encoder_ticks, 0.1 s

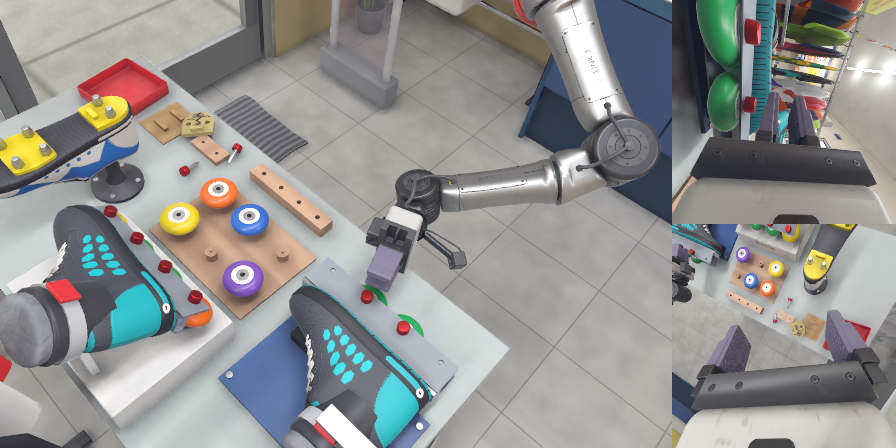R joints 68 50 -38 127 -104 88 33, 485 -192 392, 54 43 -72, 56 -82 -7, 94. L joints 33 59 -62 107 -38 -65 14, 574 397 130, 94 33 0, 1 0 100, 16. Torso joints 382. Camera 988 645 865, -47 -39 -79, -69 72 6
2823,2613,1613,3488,867,3051,2427,94,2426,2720,1346,3269,1612,1307,2211,16,382

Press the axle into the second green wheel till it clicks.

2823,2613,1613,3488,867,3051,2428,94,2437,2708,1349,3244,1616,1325,2208,16,382
